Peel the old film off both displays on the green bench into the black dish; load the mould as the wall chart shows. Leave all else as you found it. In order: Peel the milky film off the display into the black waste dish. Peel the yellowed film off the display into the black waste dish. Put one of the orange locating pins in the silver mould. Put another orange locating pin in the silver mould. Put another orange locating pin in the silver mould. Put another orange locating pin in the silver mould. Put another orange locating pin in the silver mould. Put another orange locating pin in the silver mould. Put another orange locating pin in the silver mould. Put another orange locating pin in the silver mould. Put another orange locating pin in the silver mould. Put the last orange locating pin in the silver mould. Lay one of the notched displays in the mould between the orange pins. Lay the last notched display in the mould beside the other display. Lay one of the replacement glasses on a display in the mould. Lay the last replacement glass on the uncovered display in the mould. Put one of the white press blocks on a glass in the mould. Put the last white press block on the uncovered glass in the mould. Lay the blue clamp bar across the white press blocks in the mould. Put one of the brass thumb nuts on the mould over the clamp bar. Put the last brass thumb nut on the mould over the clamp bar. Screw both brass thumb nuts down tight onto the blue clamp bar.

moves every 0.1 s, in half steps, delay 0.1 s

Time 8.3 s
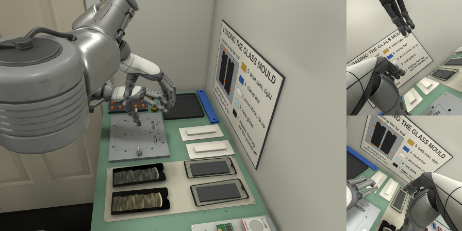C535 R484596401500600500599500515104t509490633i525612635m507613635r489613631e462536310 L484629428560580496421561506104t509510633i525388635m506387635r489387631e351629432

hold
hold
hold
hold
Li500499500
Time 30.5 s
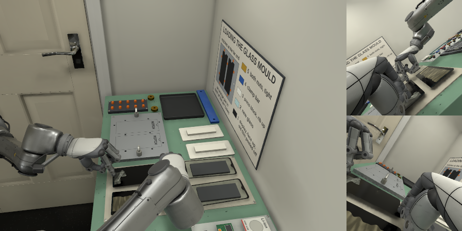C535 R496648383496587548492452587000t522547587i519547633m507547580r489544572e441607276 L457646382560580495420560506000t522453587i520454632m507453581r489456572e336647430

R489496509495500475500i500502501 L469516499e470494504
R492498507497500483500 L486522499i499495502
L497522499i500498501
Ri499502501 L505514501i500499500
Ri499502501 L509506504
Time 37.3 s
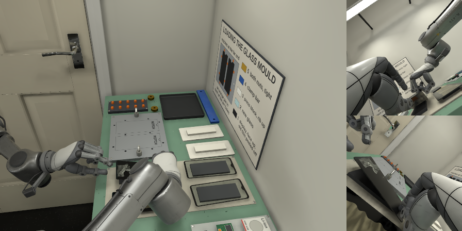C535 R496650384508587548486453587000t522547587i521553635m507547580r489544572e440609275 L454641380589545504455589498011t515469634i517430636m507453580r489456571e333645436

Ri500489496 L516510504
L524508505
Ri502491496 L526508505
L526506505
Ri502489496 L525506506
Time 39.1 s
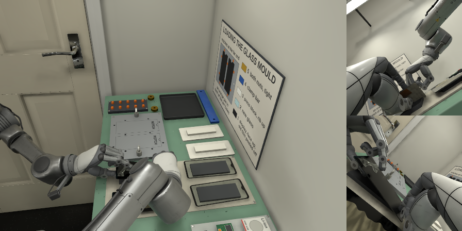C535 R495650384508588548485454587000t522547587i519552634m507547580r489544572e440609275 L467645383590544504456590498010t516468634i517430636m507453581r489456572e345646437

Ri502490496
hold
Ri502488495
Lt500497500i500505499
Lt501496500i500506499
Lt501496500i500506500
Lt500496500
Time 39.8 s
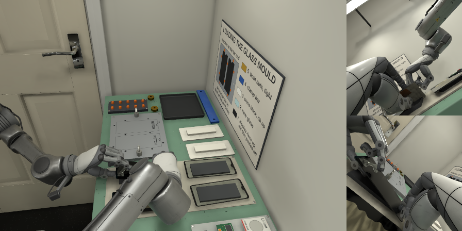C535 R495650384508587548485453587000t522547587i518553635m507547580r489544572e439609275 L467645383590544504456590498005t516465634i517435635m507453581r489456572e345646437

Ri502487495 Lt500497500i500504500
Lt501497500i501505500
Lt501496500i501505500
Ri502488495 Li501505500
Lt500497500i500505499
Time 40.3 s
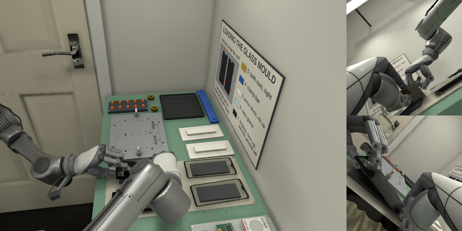C535 R495650384508587548485454587000t522547587i518552634m507547580r489544572e439609275 L467645383590544504456590498000t517460634i518441636m507453581r489456572e345646437

Lt501496500i501505499
Lt500501500i501506499
Ri502487494
Lt500496499i500504499
Ri503486494 Lt501488496i501510496m500500497r500500498
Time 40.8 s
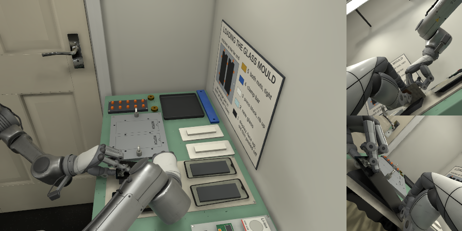C535 R495650384508587548485453587000t522547587i518553635m507547580r489544572e439609275 L467645383590544504456590498000t517460635i518444636m507453581r489456572e345646437

Lt502481494i503517493r500500497
Lt502480493i504520492m500500496r500500497
Lt502481493m500500497r500500497
Lt502482493m500500497r500500497
Ri498485493 Lt502481493m500500497r500500497
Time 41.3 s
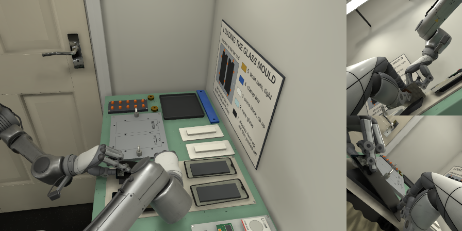C535 R496650385508587548486453587000t522547587i523553635m507547580r489544572e440609275 L467645383590544503456590498000t517457634i518444636m507453576r489456568e345646437

Lt502481493m500500497r500500497
Ri499484493 Lt502481493m500500497r500499497
Lt502481493i504520492m500500497r500499497
Lt502481493m500500497r500499497
Ri503486494 Lt502481493m500500497
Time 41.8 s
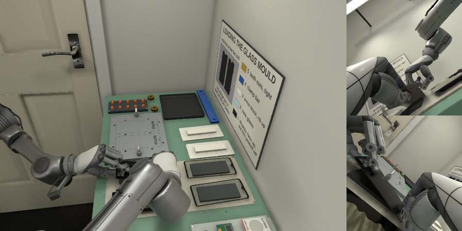C535 R495650384508587548486453587000t522547587i519552634m507547580r489544572e439609275 L467645383590544504456590498000t517457634i518445636m507453571r489455563e345646437

L497500499t502479492i504520491m500499498r500499498
L493500500t502479492
Ri503485494 L489498497t502479492i504521491m500499499r500499499
L485496498t502480493
L481494495t502480493
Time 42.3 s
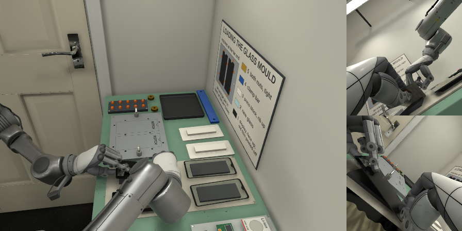C535 R495650384508587548485453587000t522547587i518553635m507547580r489544572e439609275 L467645383590544504456590498000t517456634i518443636m507452568r489454560e344646437

L478494494t502480493
L476494495t502481492
Ri503486494 L479496496t502481492
L479496496t502481492
L478494494t502481492
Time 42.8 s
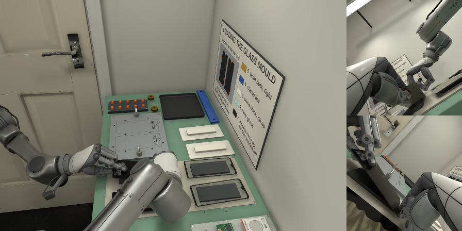C535 R496650384508587548486453587000t522547587i518552635m507547580r489544572e439609275 L463644382590544504456590498000t518455635i518443636m507452568r489454560e341646437

Ri503484493 L478494494t502481492
L479494496t502481492
Ri503485493 L479496496t502481492
L479496496t502481492
L479494496t502481492
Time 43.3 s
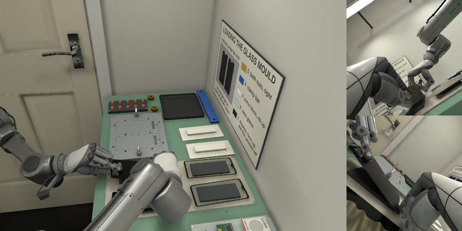C535 R496651385508588547485454588000t522547587i519551634m507547580r489544572e440609275 L460644381590544504456590498000t518455634i518443636m507452568r489454560e338645437

Ri503486494 L479494496t502481492
L479494496t502481492
L479494496t502481492
L484496496t502481492
Ri503486494 L488496495t502481492
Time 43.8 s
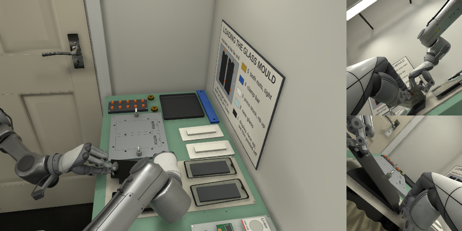C535 R496651384508588547485454588000t522547587i519551634m507547580r489544572e440609275 L457643381590544504456590498000t517456634i518443636m507452568r489454560e336645437

Lt502481492
L492498498t502481492
Ri503487494 L492498498t502481492
Lt502481492
Lt502481492
R491524496i503486494 Lt502481492
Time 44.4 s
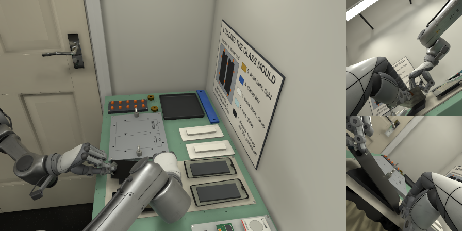C535 R496651385508588547485454588000t522547587i519551634m507547580r489544572e440609275 L456643381590544504456590498000t517456634i518443636m507452568r489454560e336645437

R491520496i503487494 Lt502481492
R494514497 Lt502481492
R494510497i503486494 Lt502481492
R494506497i504485493 Lt502481492
R492500495 Lt502481493
R492498495i503488495 Lt502480493
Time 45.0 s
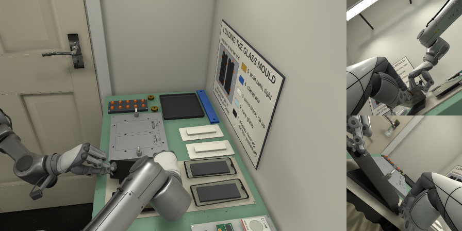C535 R495650385507588546485455588000t522547587i520546632m507547580r489544572e440609275 L456643381590544504456590498000t517456634i518443636m507452568r489454560e335645437

R495496496i501493497 Lt502480493
R496496498 L502500499t502480492
Ri500496498 L505500501t502480492
Ri500497499 L508502502t502480492
R496498500i499498499 L511504503t502480492
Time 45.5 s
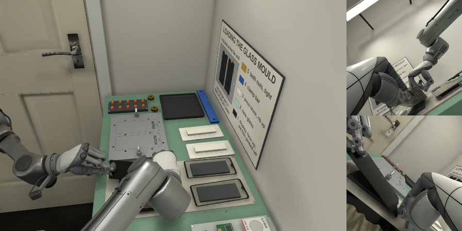C535 R495649384508588546485455588000t522547587i520545632m507547580r489544572e440608274 L456643381590544503456590498000t517457635i518444636m507452568r489454560e335645437

Ri499499499 L515504502t502480492
Ri499499499 L514502504t502480492
Ri499504501 L511502503t502480492
Ri499506502 L508502502t502480492
Ri499506502 Lt502480492
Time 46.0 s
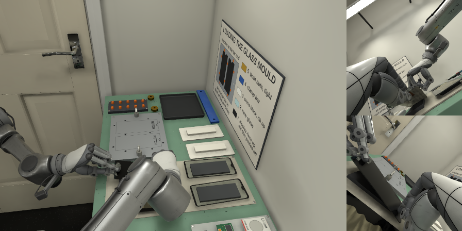C535 R495649384507588546485455588000t522546587i519548633m507547580r489544572e440608274 L460644381590544503456590498000t517457635i518444636m507452568r489454560e339645437

L501500502t502480492
Ri500502501 Lt502480492
Lt502480492
Lt502480492
Ri499501500 Lt502480492
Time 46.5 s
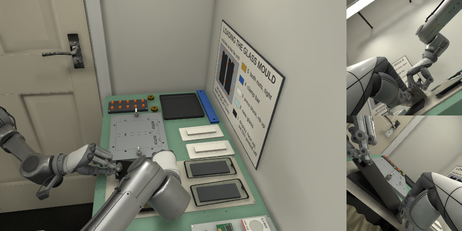C535 R495649384507588546485455588000t522547587i519551634m507547580r489544572e440608274 L460644382590544503456590498000t517457635i518444636m507452568r489454560e339645437

Lt502480492
L496498498t502480492
Lt502480492
L497498499t502480492
Ri500499500 Lt502480492
Lt502480492
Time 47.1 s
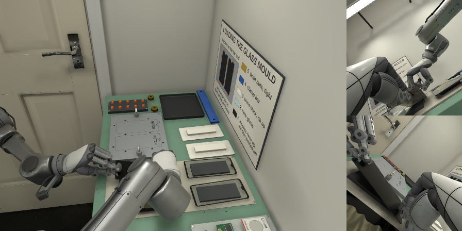C535 R495649384507588546485455588000t522547587i519551634m507547580r489544572e440608274 L460644381590544504456590498000t517457635i518444636m507452568r489454560e339646437

R497500499i500501500 Lt502480492
R498504501i500501500 Lt502480492
R500508500 Lt502480492
R500510500 Lt502480492
R497514499i500501500 Lt502480492
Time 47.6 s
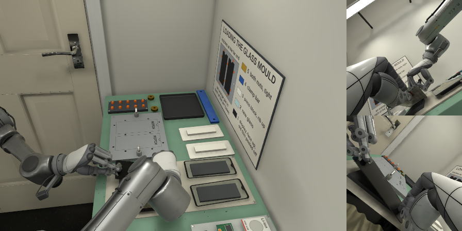C535 R495650384507588546485455588000t522547587i519550634m507547580r489544572e440609275 L460643381590544504456590498000t517457635i518444636m507452568r489454560e339645437

R497518499 Lt502480492
R496522500 Lt502480492
R496526500i500501500 Lt502480492
R496530500 Lt502480492
R496534500i500501501 Lt502480492
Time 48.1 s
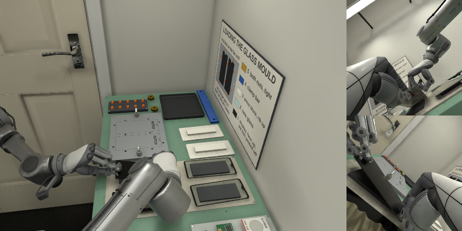C535 R495650384508588547485454588000t522547587i519551634m507547580r489544572e439609275 L460643381590544504456590498000t517457635i518444636m507452568r489454560e339645437

R497538502i500502501 Lt502480492
R495538503496500500500 Lt502480492
Lt502480492
R492534507i501496499 Lt502480492
Ri501495498 Lt502480492
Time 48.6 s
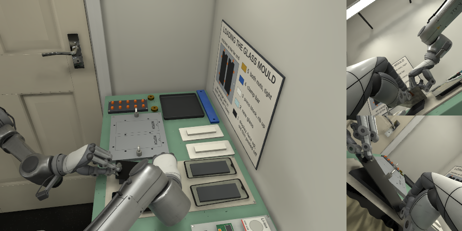C535 R495651383508587548486454587000t522547587i518556636m507547580r489544572e439610275 L460643381590544504456590498000t517456635i518444636m507452568r489454560e339645437

Ri501494498 Lt502481493i504521492
L494500501t502482493i504520492
Ri502490497 L490498499t502482493
L487498498t502481493
Ri501492497 L485498498t502481493
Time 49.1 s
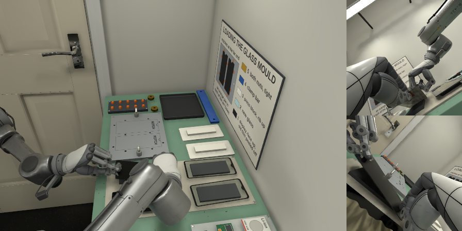C535 R495651384508587548485453587000t522547587i518555636m507547580r489544572e439610275 L460643381590544504456590498000t517457635i518444636m507452568r489454560e339646437

L481496500t502482493i504519492
Ri501491497 L481496500t502482493
L485498498t502482494
L487500498t502483495i503516494
Ri502491497 L492498498t502483495r500500501
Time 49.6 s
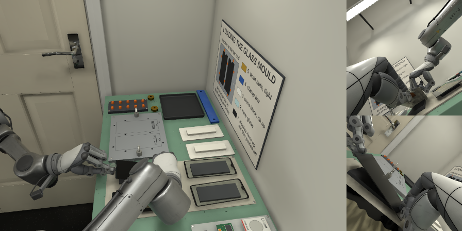C535 R496651384509587548486454587000t522547587i518554635m507547580r489544572e439610275 L456642381590544504456590498000t517459635i518448635m507452568r489454560e336645437

L493498500t502480493m500500501e490500494
Lt502479493i502516493
Ri502490496 Lt503479493
Lt503480493m500500499r500500499
Lt502480493i502516493
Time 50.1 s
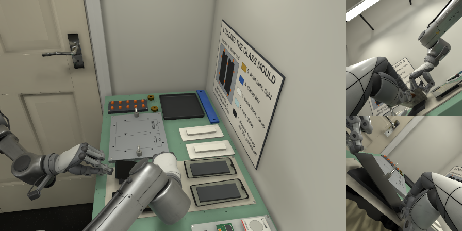C535 R496651384508587548486454587000t522547587i518553635m507547580r489544572e439610275 L455642380590544504456590498000t517458636i519447635m507452568r489454561e334645437

Ri502490496 Lt502480493
Lt502480493
Ri502491496 Lt503480493
L503500501t502480493
Ri502492496 Lt502480493
Lt502480493
Ri501492497 Lt502480493
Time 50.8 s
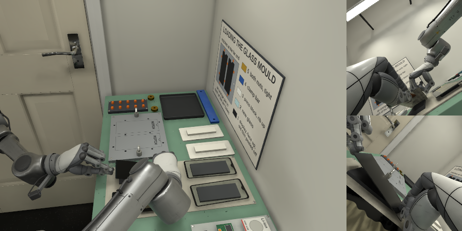C535 R496651384508587548486454587000t522547587i518553635m507547580r489544572e439610275 L456642380590544504456590498000t517458636i518448635m507452568r489454560e335645437

Ri501493497 L498500501t502479493
L493496500t503477491i504519491
Ri501493497 L485492498t503476491
Ri501494497 L479490496t503476491
L477490497501500502500t503476491
L475488496501504509500t503477491
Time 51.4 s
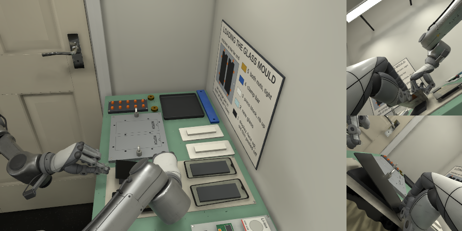C535 R496651384508587548486454587000t522547587i518553635m507547580r489544572e439610275 L451640380590544504456590498000t517458635i518447635m507452568r489454560e331645436

Ri501494498 L469486495501508518500t503477491
Ri501495498 L464482494501512525500t503477491
L460480496502512527500t503477491
L460476496502512527500t503477491
Ri501495498 L460476496502512527500t503477491
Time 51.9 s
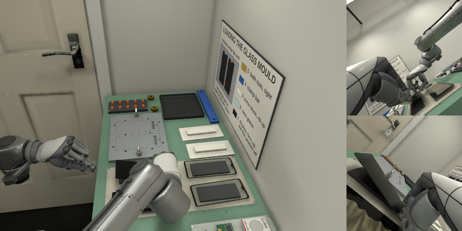C535 R496651384509587548486454587000t522547587i518554635m507547580r489544572e439610275 L441636378578562496438578505000t517458635i518447635m507452568r489454560e316643429

Ri501495498 L462480495500512528500t503477491
L462482495500512528500t503477491
L468486493503510524500t503477491
L476492495503508517500t503477491
Ri501496498 L487496498502504511500t503477491
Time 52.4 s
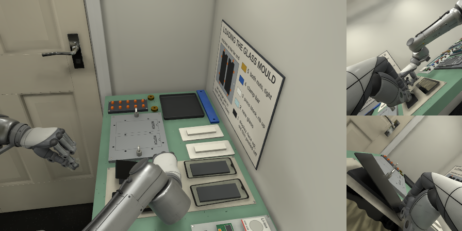C535 R496651384508587548486454587000t522547587i518554635m507547580r489544572e439610275 L432633376562577490424563513000t517458635i518447635m507452568r489454560e319643435

Lt503477491
Lt503477491
Lt503477491
Lt503477491
R491530501i501496498 L506496510500496500500t503477491
R491526501i501496498 L513490525500490500500t503477491
R488520500i501496498 L525482546498480501500t503477491
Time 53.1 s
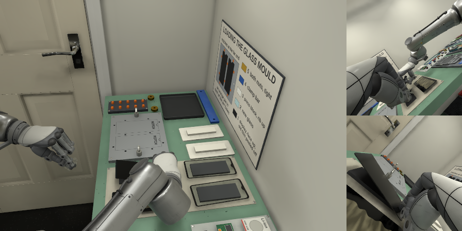C535 R496651384508588548486454588000t522547587i518554635m507547580r489544572e439609275 L432632377561579491422561512000t517458635i518447635m507452568r489454560e320643434

R488514500i501497498 L537474566499470503500t503477491e532512476
R488508500 L545466580499464503500t503477491
R488504500e502494496 L545464585501462502500t503477491
R490502499 L548466585501460502500t503477491e570514473
R492500498i500499499 L552470583502460503500t503477491e592510499
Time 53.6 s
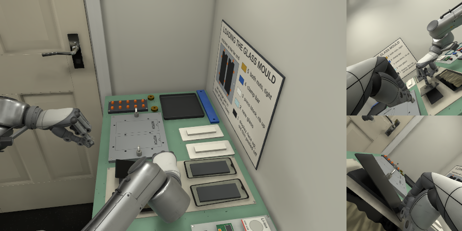C535 R495650384508588546486455588000t522547587i519552634m507547580r489544572e440608274 L443625397559580507421560489000t517457635i518447635m507452568r489454560e332647428

R495500499i500501500 L558478586500464504500t503477491e597504510
R496500500i500501500 L565484590499470505500t503477491e592500511
R496498500i500502500 L571492588496476509500t503477491e588496511
Ri500503500 L574498586496480509500t503477491e584490516
R497496499 L576502585495480508500t503477491e581486519
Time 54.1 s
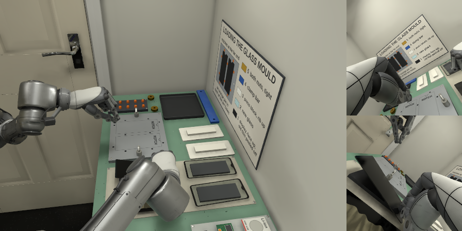C535 R494650384508588546485455588000t522547587i519551634m507547580r489544572e440608274 L460621420550584520423554467000t517457635i518447635m507452568r489454560e355646431

R499496498i499504501 L577504587495480508500t503477491
R499496498 L577504587494480510500t503477491
R497494499i499505501 L577504587494480510500t503477491
R498482501i499506501 L576504585495480508500t503477491e577470524
R500468500i499504501 L577504587495480508500t503477491
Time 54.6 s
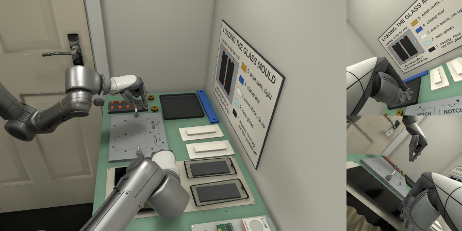C535 R494649384508589546485456588000t522547587i519551634m507547580r489544572e440607273 L481623442539589523426545451000t517457635i518447635m507452568r489454560e376641436

R501466490502500503500i500501500 L577504587495482508500t503477491e578466510
R505474476504502511500 L577504587495482508500t503477491
R510486457505502520500 L576504585495482508500t503477491
R515494442506504529500i500502501 L576504585495480508500t503477491
R515502435509504534500 L570516579495482508500t503477491
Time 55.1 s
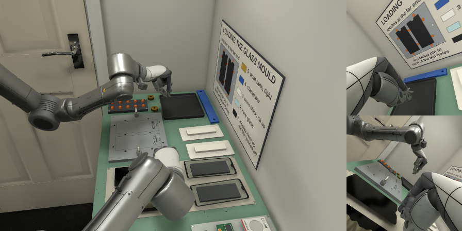C535 R496642378499588548491452587000t522547587i519550634m507547580r489544572e440605269 L501625465527593523432536436000t517457635i518447635m507452568r489454560e396630440

R514504434509504534500 L560530567497484506500t503477491
R513504432509504534500 L543542549498488504500t503477491
R512502435508504533500 L525550534t503477491
R510502446506504526500 L513558522t503477491
R506500464504502519500 L506562515t503477491
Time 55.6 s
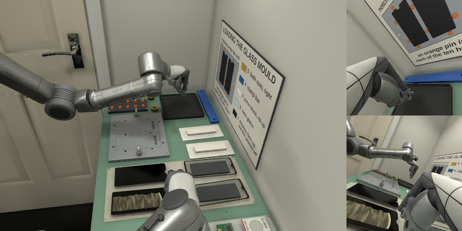C535 R499643361476580556511445583000t522547587i519552635m507547580r489544572e439606265 L513635478520595522437530428000t517457635i518447635m507452568r489454560e404624441

R502500480502502511500 L502556508t503477491
R499498494500500504500e508492505 L502546503t503477491
L499528503t503477491
R498498501 Lt503477491
Lt503477491
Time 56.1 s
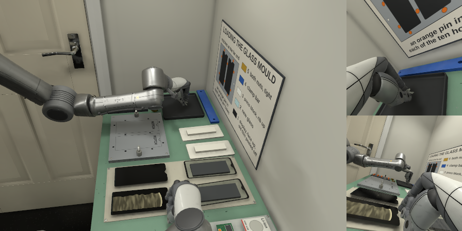C535 R500643357471577557515445582000t522547587i519552635m507547580r489544572e439605265 L515647480521595523437531429000t517457635i518447635m507452568r489454560e402626441

Lt503477491
Lt503477491
Lt503477491
Lt503477491
Lt503477491
L497496499t503477491
Lt503477491
L497498499t503477491
Lt503477491
Lt502478492i503519492
Lt501489495i502507496m500501504r500501503
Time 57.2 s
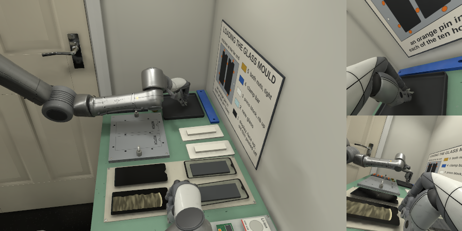C535 R500643357471577557515445582000t522547587i519552635m507547580r489544572e439605265 L514647480521595523437531429000t517457635i518447635m507452568r489454560e402626441

Lt499506498i499490500m500500508r500501506
Lt497515499i497480501m500501511r500504508
Li497482501r500502508
Lm500500502
Lm500500502r500499503
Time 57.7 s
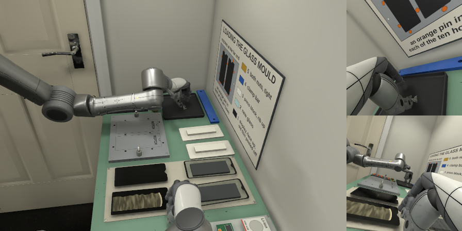C535 R500643357471577557515445582000t522547587i519552635m507547580r489544572e439605265 L514647480521595523437531429014t515471634i517428636m507453579r489457570e402626441

hold
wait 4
L497496499
L497492499
L497488499
L497484499e505494509
